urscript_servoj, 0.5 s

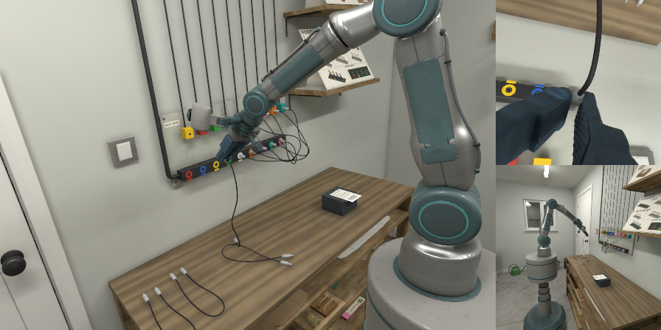R joints -10 9 115 -11 14 27, 629 93 410, 67 7 -73, 7 98 16, 8. Torso joints 247. Base. Camera -81 679 716, 67 -66 -35, -72 -69 -9
servoj([-0.1721, 0.1538, 2.0045, -0.1930, 0.2410, 0.4754])
rq_move(231)
set_torso([0.247])
set_base([0.000, 0.000, 0.0000])

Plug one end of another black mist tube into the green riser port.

servoj([-0.1854, 0.1115, 1.9502, -0.2261, 0.3252, 0.4845])
rq_move(255)
